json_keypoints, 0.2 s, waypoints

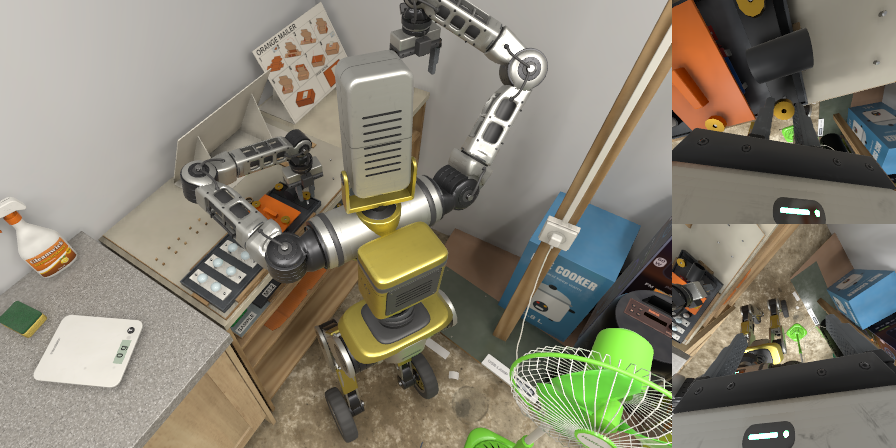R 317 -250 438, 0 0 -100, 0 -100 0, 110. L 388 54 81, 0 0 -100, 0 -100 0, 27. Base. Camera -504 320 1088, 58 -23 -78, -43 -90 -6
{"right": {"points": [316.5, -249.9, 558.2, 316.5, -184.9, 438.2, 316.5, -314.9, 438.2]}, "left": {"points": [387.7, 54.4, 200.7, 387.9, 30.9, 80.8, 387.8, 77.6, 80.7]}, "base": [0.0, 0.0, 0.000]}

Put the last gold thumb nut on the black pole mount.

{"right": {"points": [316.4, -249.9, 558.2, 316.5, -184.9, 438.2, 316.5, -314.9, 438.2]}, "left": {"points": [387.9, 54.4, 197.9, 388.8, 44.0, 77.9, 388.7, 64.0, 77.9]}}
